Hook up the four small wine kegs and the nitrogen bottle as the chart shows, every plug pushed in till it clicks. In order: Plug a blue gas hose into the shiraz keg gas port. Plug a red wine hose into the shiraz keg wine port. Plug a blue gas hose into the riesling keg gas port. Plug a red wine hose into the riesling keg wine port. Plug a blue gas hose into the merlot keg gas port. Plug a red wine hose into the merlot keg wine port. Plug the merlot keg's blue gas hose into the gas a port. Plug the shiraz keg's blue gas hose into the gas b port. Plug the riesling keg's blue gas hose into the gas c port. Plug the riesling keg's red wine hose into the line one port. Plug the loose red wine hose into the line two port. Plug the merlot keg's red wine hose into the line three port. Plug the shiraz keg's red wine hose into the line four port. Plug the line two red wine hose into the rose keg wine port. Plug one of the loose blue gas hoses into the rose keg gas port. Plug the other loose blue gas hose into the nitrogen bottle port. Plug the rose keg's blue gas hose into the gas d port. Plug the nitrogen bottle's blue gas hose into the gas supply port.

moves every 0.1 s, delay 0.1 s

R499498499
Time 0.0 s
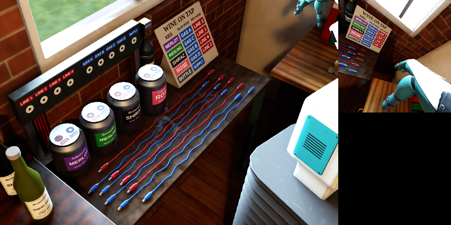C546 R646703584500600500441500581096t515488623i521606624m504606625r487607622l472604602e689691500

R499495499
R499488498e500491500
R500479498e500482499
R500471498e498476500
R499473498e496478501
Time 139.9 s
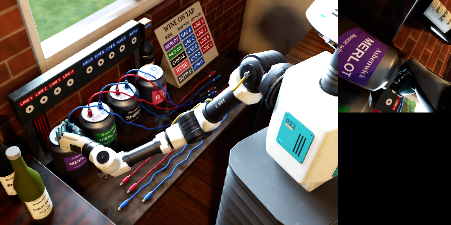C546 R413743467473507596404493473008t513535624i520559627m503558627r487550622l472551610e523721450

R501496497500500500500t503509497i500497498m501500498r501508500l499510501
R502495494t501494500i501505498m500507499r501510499l499518500
R504493487t501492500i501507498m501507499r500514500l500514500
R507492479i501506499m500506500r500511500l501507499
R509490472i500503500m500502500r500505501
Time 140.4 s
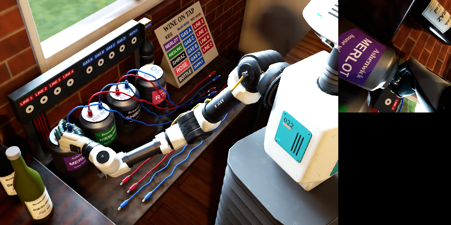C546 R414742464473507596404494473020t515529625i521564625m504565625r488563621l471567610e524722448

R510488469499500500500t500499500
R511489474493501503500t500501500r500499500
R513493481487502505500t500501500
R516497487483503506500
R518500490482503506500
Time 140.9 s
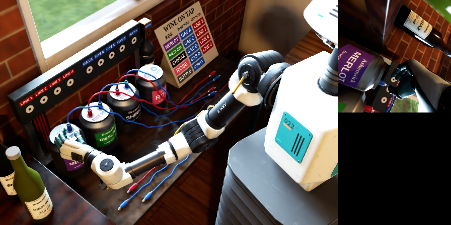C546 R420739451474520595404485477023t515528625i521566625m504566625r488566621l472567609e528725443

R520504494482503507500
R520506497483504506500
R521508499483504506500
R521509500482504505500
R522511502482504505500
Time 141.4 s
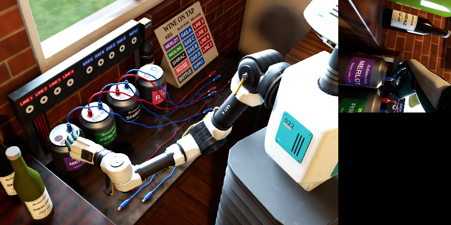C546 R429743450476543587405471488023t515528625i521566625m504566625r488566621l472567609e537728445

R522510503483505505500
R523511504483505504500
R523511504482505504500
R523511504482506503500
R523511504482506502500
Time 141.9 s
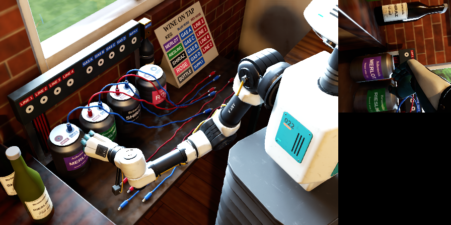C546 R440750451478567571408463507023t515528625i521566625m504566625r488566621l472567609e546729452

R521511504482506502500
R520511505483506502500
R520511504483507501500
R520511503483507500500
R518511502483507499500
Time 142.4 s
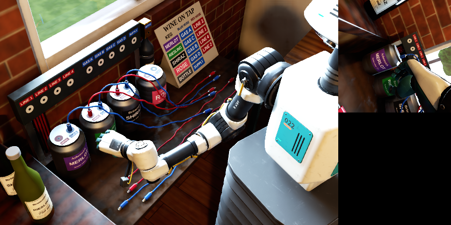C546 R451757453483585550410465528023t515528625i521566625m504566625r488566621l472567609e553728460

R518512501482508499500
R517513500482508499500
R516513500483508498500
R515514500483507497500
R514515499483508497500
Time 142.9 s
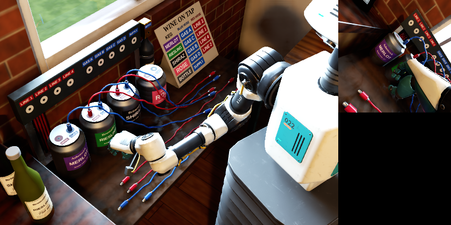C546 R460765453489597523415479548023t515528625i521566625m504566625r488566621l472567609e557724469

R513517498483508497500
R511518497484508497500
R508516498487507497500
R505512498490505498500
R502506499495503499500
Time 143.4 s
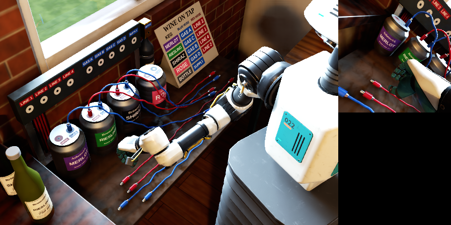C546 R465774451496600498422498562023t515528625i521566625m504566625r488566621l472567609e558721476

hold
hold
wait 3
R499500498
hold
hold
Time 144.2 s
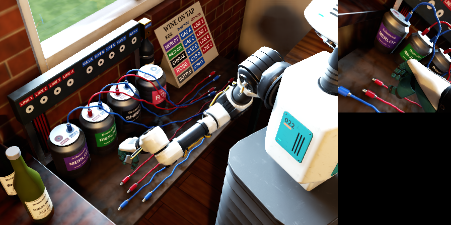C546 R465775451496600495423500564023t515528625i521566625m504566625r488566621l472567609e558721475

hold
R496514495
R492528491
R491533489
R493526491
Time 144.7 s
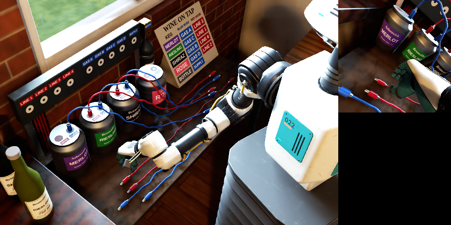C546 R463784449496600495423500564023t515528625i521566625m504566625r488566621l472567609e558725468

R496520495
R499517498
R500513499
R501510499
R501505499
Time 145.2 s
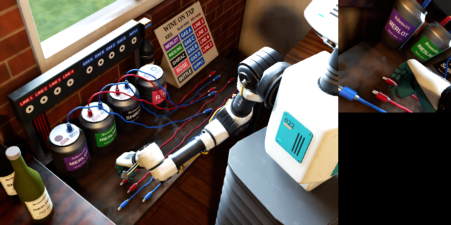C546 R462792447496600495423500564023t515528625i521566625m504566625r488566621l472567609e557727462

hold
hold
Rt501505500i500496500m500496501r500495500l500495500
hold
Ri500496500m500496500r500495500l500494500
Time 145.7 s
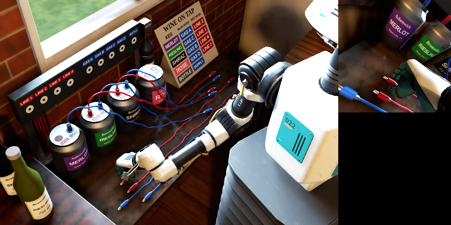C546 R462792447496600495423500563018t515531625i521563625m504564625r488562622l472564609e557727462

Rt500505500i500496500m500495500r500495500l500494500
Rt500505500i500495500m500495500r500495500l500494500
Rt500500499i500501500m500495500r500495500l501494500
Rt500504498i500498499m500500499r500498500l501500500
Rt501509497i500496498m500499499
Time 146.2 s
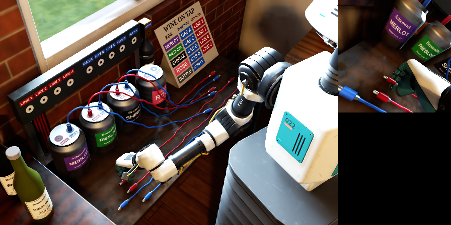C546 R462792447495600495423499563013t515532624i521561625m504560625r488555622l473556609e557727462

Rt501511497i500495498
hold
hold
R501499500t501512497i499494499m500497500
R501493500t502520493i499489497m501495499
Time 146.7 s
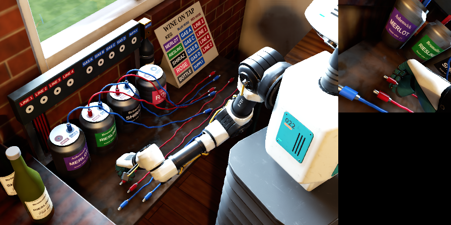C546 R462792447496600495423500563012t515534624i521561625m504561625r488556622l473558609e557727462

R501483500t503526489i499486495m501493497
R500473499t503526489i499484494m501492497r500499500l500499500
R500466499
R500465499500499500500
R501476498
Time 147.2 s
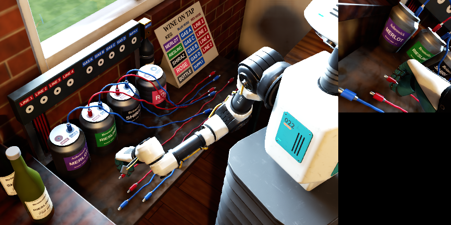C546 R462780448496600495423500563010t515536624i521561626m504561626r488556622l473557609e557725468

R500489499l500499500
hold
hold
R500499498
R499492497
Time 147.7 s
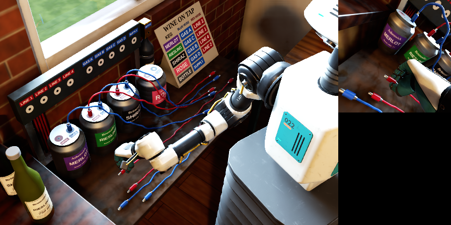C546 R462778448496600495422500563010t515536624i521561626m504561626r488556622l473556609e556724469

R496479495501500500500
R492464492503499500500
R491453488504498499500
R490448484506497498500
R490446482508496498500
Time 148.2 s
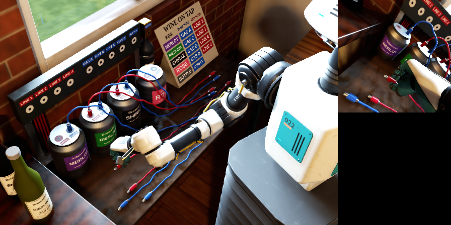C546 R459761444497600500421498561010t515536624i520561626m504561626r488556622l473556609e550724468

R489446480509496498500
R489447480509495498500
R487447481510495498500
R485447483511494498500
R482449486512494498500
